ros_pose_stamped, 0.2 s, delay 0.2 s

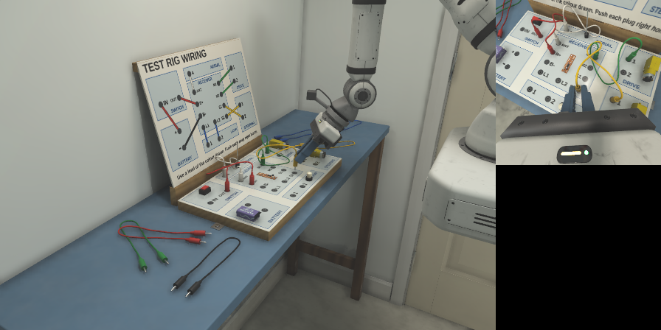R 507 -23 894, 53 31 -79, 50 -86 0, 11. Base. Camera 91 908 1346, 48 -77 -43, -85 -53 0
pose: {position: {x: 0.5066, y: -0.0228, z: 0.8940}, orientation: {x: -0.913, y: -0.246, z: -0.313, w: 0.086}}
gripper: {position: 0.0105}
base: {forward: 0.0000, left: 0.0000, turn_left: 0.000}

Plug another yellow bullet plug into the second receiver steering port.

pose: {position: {x: 0.5066, y: -0.0224, z: 0.8842}, orientation: {x: -0.913, y: -0.246, z: -0.313, w: 0.086}}
gripper: {position: 0.0000}
base: {forward: 0.0002, left: 0.0000, turn_left: 0.000}
